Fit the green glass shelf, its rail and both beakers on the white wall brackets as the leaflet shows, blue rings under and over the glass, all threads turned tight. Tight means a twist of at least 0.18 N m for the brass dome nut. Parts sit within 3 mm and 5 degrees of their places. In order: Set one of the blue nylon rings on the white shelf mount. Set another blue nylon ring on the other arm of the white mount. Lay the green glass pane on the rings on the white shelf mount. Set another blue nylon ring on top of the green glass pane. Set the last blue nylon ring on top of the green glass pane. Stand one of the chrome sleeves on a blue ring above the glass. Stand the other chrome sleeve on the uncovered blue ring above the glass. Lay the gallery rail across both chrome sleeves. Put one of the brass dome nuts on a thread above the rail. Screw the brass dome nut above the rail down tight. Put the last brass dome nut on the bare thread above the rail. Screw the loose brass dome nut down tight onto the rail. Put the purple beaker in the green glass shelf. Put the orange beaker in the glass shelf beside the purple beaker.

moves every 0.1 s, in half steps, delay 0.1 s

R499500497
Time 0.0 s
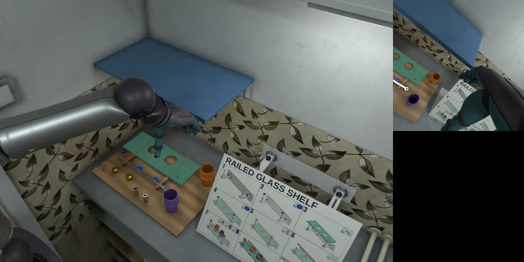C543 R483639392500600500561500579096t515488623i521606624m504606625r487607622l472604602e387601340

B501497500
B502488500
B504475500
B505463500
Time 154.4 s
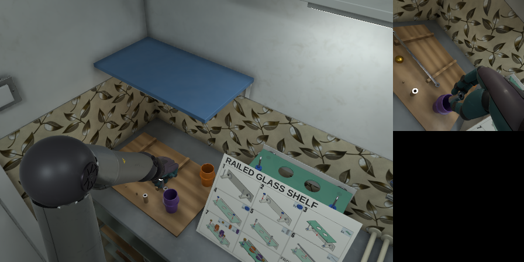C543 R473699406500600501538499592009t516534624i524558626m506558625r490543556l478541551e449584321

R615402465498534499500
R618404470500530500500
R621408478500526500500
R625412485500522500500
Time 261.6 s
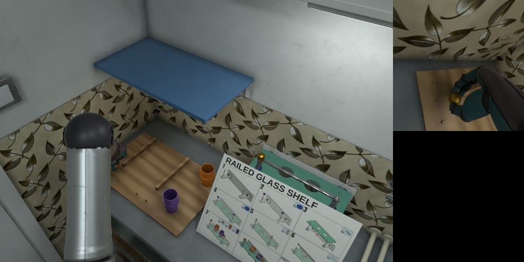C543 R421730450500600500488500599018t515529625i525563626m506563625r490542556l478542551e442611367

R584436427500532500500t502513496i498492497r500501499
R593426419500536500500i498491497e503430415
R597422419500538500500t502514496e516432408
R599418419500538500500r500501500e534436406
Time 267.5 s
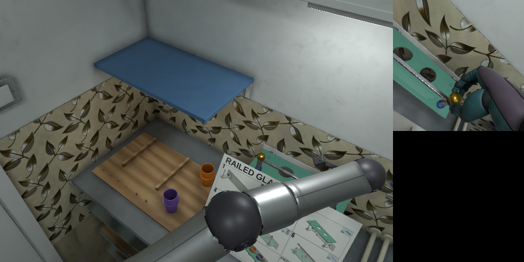C543 R604685383500600500553500585018t515529624i524563626m506563626r490543556l478542551e513619321

R498512499
R498512499
R498512499
R498510499
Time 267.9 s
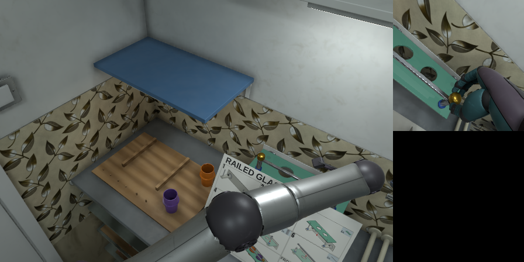C543 R604687383500600500553500585018t515529624i524563626m506563626r490543556l478542551e513620321

hold
R496504499
hold
hold
hold
R498498499
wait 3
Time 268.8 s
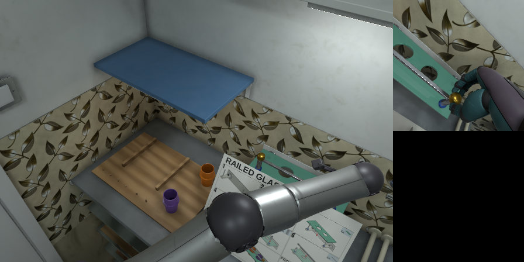C543 R604688383500600500553499585018t515529624i524562626m506563626r490543556l478542551e513620321

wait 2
R496498501500534500500
R496500501500566500500
R496500501500594500500
R496500499500602500500
R498498499500578500500
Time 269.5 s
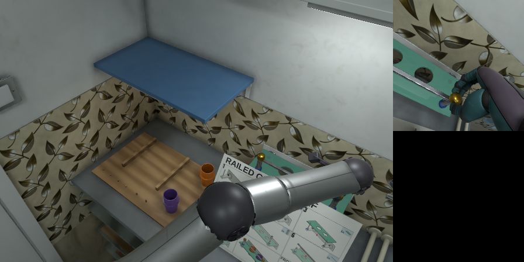C543 R604688383500600500572500569018t514529624i524562626m506563626r490543556l478542551e508616326

R498498499501548498500
Rt505513497m500495498
hold
hold
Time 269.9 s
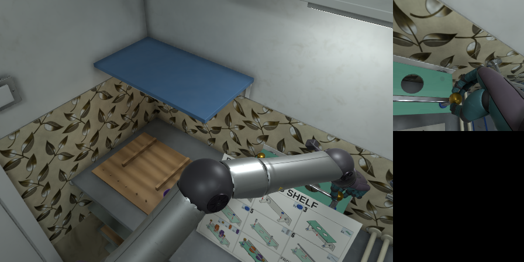C543 R604688384500600501591500541018t514529624i524562626m506563626r490543556l478542551e501613336

hold
Rt503510498i499493498m500497499
Rt501504499i500498499m500499499
Rt500499500i500501500m500501500
Rt500497500i500503500m500503500
Rt500496500i500504500m500505500
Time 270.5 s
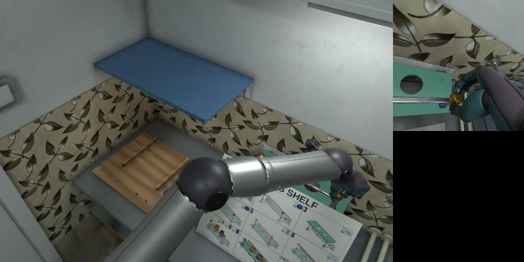C543 R604688384500600500592500540021t514528625i524563626m506564625r490543556l478542551e501613336

hold
Rt500499500i500504500m500502500r500499502l500499501
Rr500497503l500499503
R499498497500494500500t501501500i499501500r500499505l500499503
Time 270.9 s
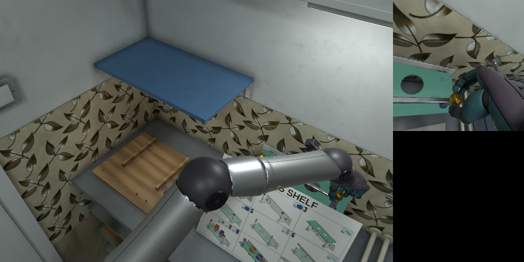C543 R604688384500600500592500540028t514525625i524568626m506568625r490542557l478541552e501613336

R499498497500468500500r500499503l501498506
R499498497500434500500r500500502
R499498497500408500500r500500502l500500503
R499496496501400498500r500500502l500500502
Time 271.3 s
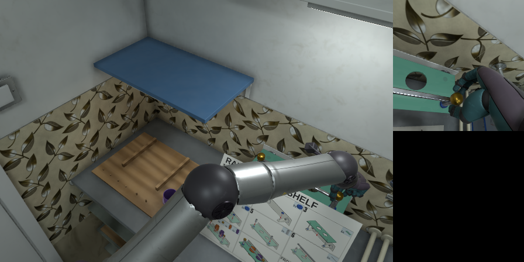C543 R604689384500600500582501557027t515526625i523568626m506568625r490541561l479539558e504613332

R499498496503422499500r500500502
R499500497503452499500r500500502
R498502499r500500502
Rr500500502
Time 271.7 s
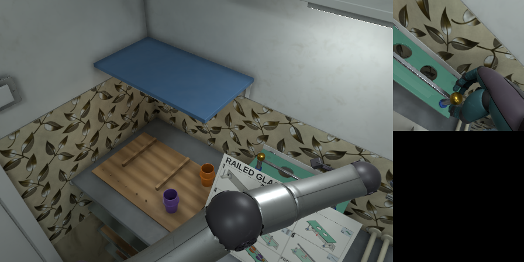C543 R604689383500600500555500584027t515526625i523568626m506568625r490541564l478539559e513619322

hold
Rr500499501
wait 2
R518498496
R535498495
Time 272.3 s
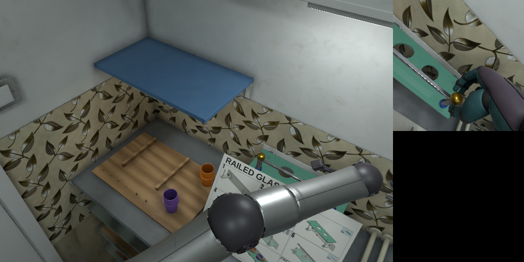C543 R604689384500600500553500585027t515526625i523568626m506568625r490540566l478539559e514620321

R528500503
R506500515
R479498525
R466496526t500502499
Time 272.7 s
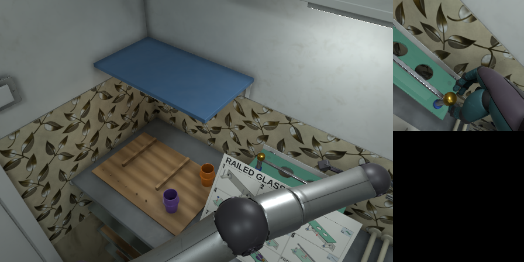C543 R608689384500600500553500585029t515524625i523568626m506568625r490540566l478539559e516625323

R456498525
R449498519t506506499
R449496500t507509499
R459498478t506510499
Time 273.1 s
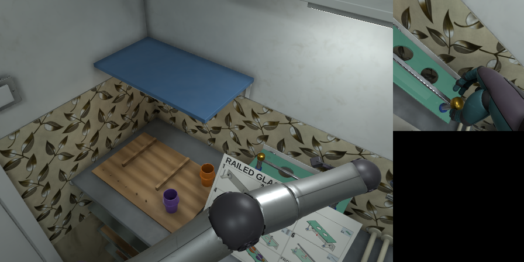C543 R603689387500600500553500585033t512520625i523568626m506568625r490540566l478539559e513621323

R481498462t501502500
R505498460t499499501
R524498466t498497501
R537500466m500496499
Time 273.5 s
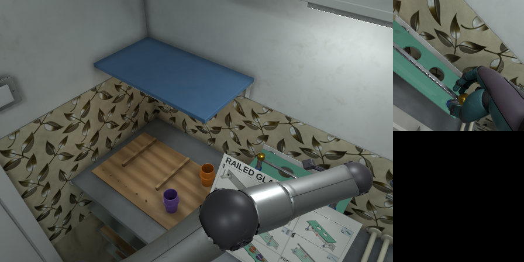C543 R599689384500600500553500585027t516528624i523568626m506571626r490540566l478539559e511616320

R543500466t499499500
R543500472m499491498
R540500493i499496499m499491498
R532500517i499492499m500497499
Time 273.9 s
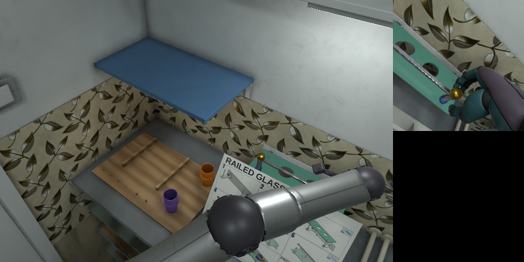C543 R605689380500600500553499585031t515526625i525574627m506569626r490540566l478539559e514620319

R511500535i499492498m500501500
R490498543i500498500
R473498535i500501500m500502501
R465496528
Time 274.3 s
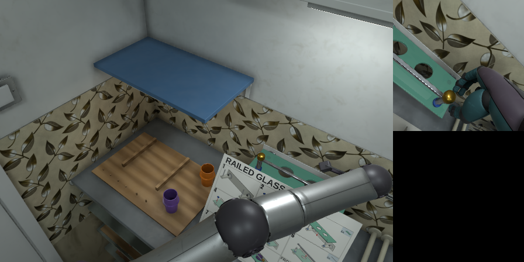C543 R608689383500600500553500585026t515526625i523566625m506567625r490540566l478539559e517625322

R456498525t503502500m500501500
R451498519t506505500
R451498501t507507499
R459498478t506508499
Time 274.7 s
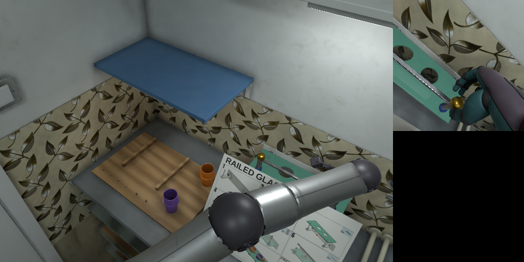C543 R603689387500600500553500585032t512520625i523567625m506568625r490540566l478539559e513621323

R481498462t501502499
R503496459t499499500
R523498468
R536500468m500496499
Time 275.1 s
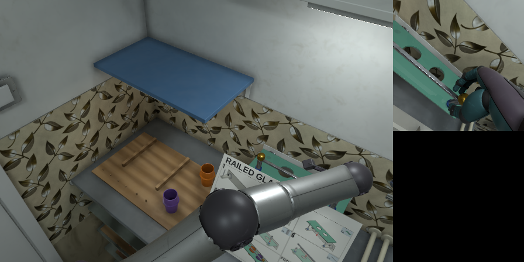C543 R599689384500600500553500585027t517527624i523568625m507571626r490540566l478539559e511616320

R545500467t499499500
R546500471m499491498
R540500493m499491498
R532500517i499493499m499497499
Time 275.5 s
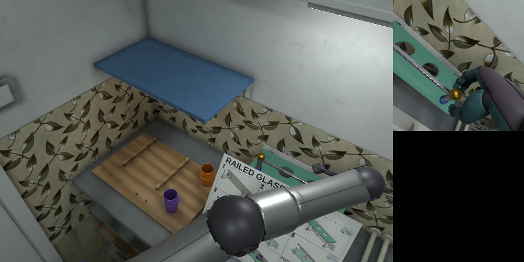C543 R605689380500600501553500585030t515526624i525574626m507569625r490540566l478539559e514620319

R511498535i499493499m500501500
R490498541i500498500m500503501
R473498535i500501500
R463496528
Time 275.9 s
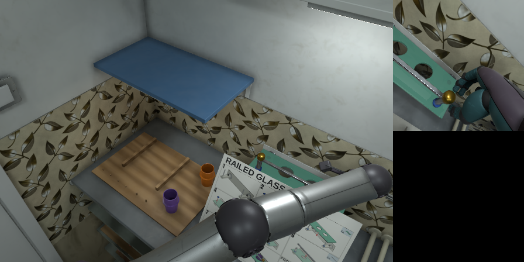C543 R609689383500600500553500585026t515525624i524566625m506567625r490540566l478539559e517625322

R456498525t503502500
R451498519t506505500
R451498501t507508500
R459498478t505508499
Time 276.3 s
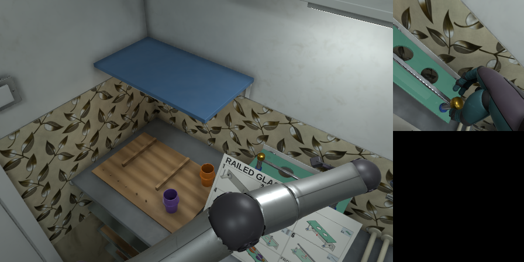C543 R603689387500600500553500585032t513521625i524568625m506568625r490540566l478539559e514621323

R481498462t500502500
R503498459t498499500
R524498466
R537500466
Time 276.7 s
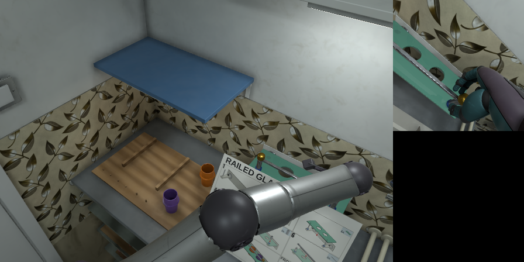C543 R599689384500600500553500585027t516527624i524568625m506571626r490540566l478539559e511616320

R545500467m499494498
R544500468m499491497
R534500475m500491497
Ri498492499m500497499
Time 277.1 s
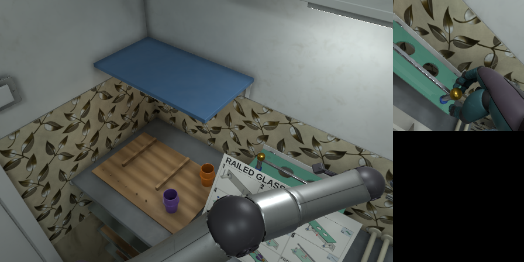C543 R605689380500600501553499585030t515526624i525574626m506569625r490540566l478539559e514620319

Ri498491499m500501501
Ri499493499
Ri500494499m500502501
R496498499
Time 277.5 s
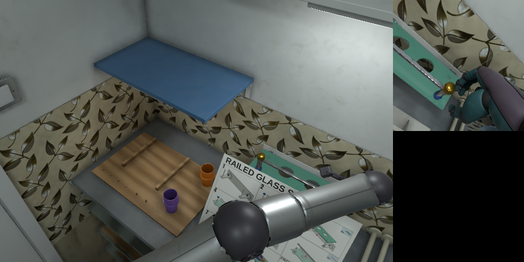C543 R608689378500600500553500585026t515526624i523568626m506567625r490540566l478539559e516622318

R497498501
R502498518i500497499
R507498536
R499498546
R485498545i500501500
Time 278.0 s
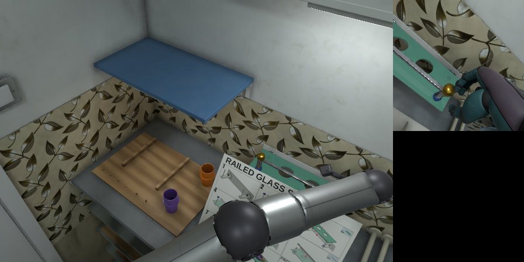C543 R609689380500600500553500585025t515526624i523564625m506567625r490540566l478539559e516624320

R473498535i500503501
R463496530
R455498527t504502500i500502501
R449498521t507505500
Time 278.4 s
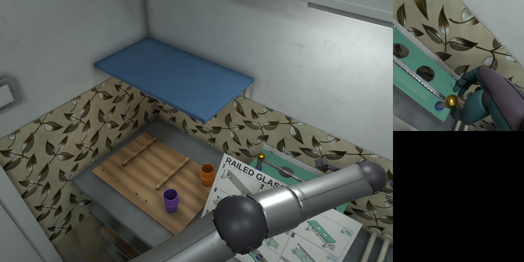C543 R607689385500600500553500585030t509522625i523566625m506568625r490540566l478539559e515624323

R451498501t508508499
R460498476t506509499
R482498460t501502500
R503496459t498499500
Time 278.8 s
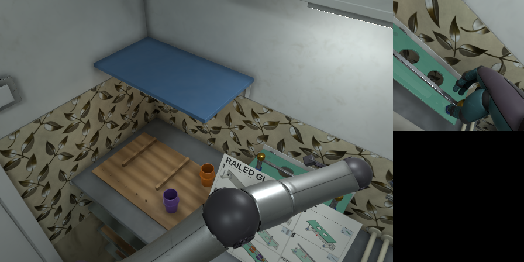C543 R600689387500600500553500585025t517527624i523567626m506568625r490540566l478539559e511617322

R523498468
R538500468
R545500467m499495498
R546500471m499492498
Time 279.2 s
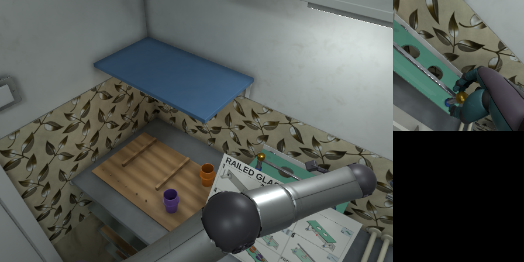C543 R601689383500600500552500585029t515526624i523567626m507574627r490540566l478539559e512617319

R540500493i500498499m500492498
R532500517i499494498m500497499
R512500534i499494498m500501500
R490498541i500498500
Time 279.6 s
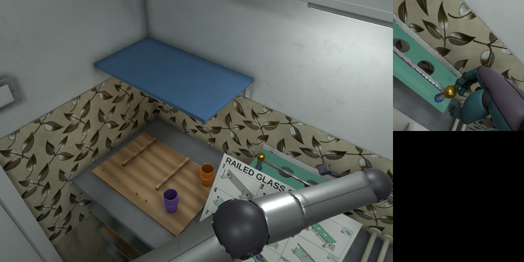C543 R608689380500600500553500585026t515526624i524569625m506566625r490540566l478539559e516623320

R473498535i500500501m500502501
R465496530
R455498527i500501500
R451498521t506505500
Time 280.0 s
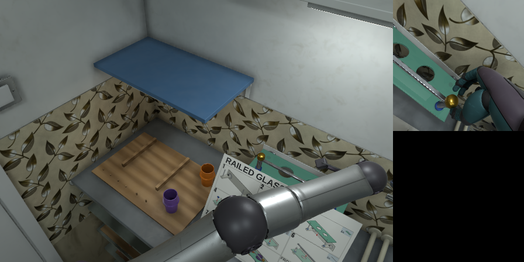C543 R607689385500600500553500585031t510521624i524567626m506568625r490540566l478539559e515624323

R451498501t508508500
R459498478t506509499
R482498460t501502500
R503496459t498499500
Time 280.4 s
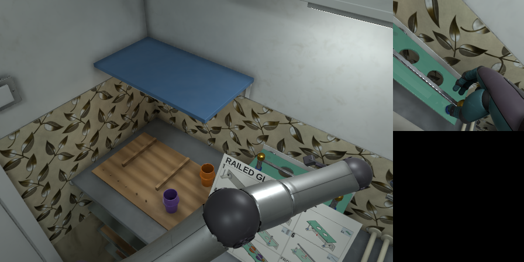C543 R600689387500600500553500585026t517527624i524568625m506568625r490540566l478539559e511617322

R524498466
R538500468
R545500467m499494498
R546500471m499492498
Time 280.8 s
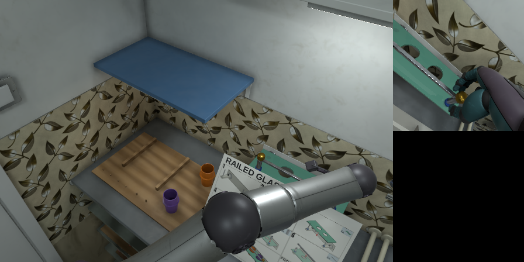C543 R601689383500600501552499585030t515526624i524568625m507574627r490540566l478539559e512617319

R540498493m500492498
R532500517i499494499m500497499
R511500535i499493499m500501500
R490500543i500498500
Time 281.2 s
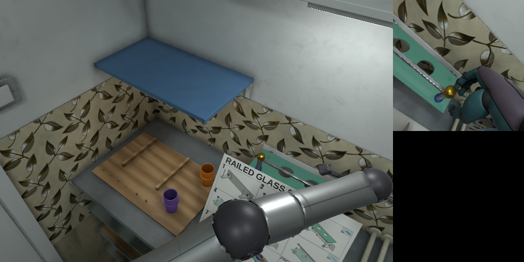C543 R608689380500600500553500585026t515526624i524569625m506565625r490540566l478539559e516623320

R473498535m500502501
R463496528i500501500
R456498525i500501500
R449498521t506506500
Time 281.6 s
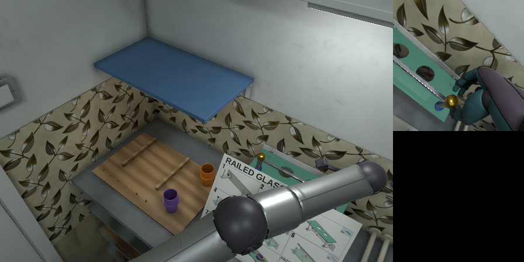C543 R607689385500600500553500585031t510521625i524567625m506568625r490540566l478539559e516624323

R451498502t507509499
R459498478t505509499
R482498460t501502500
R503496459t499498500
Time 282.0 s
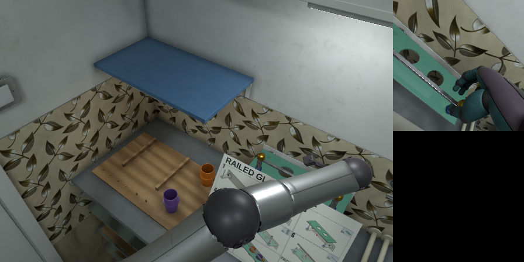C543 R600689387500600500553500585025t517528624i524568625m506568625r490540566l478539559e511617322

R524498466
R538500468
R545500467m499495498
R544500468t499500500m499492498
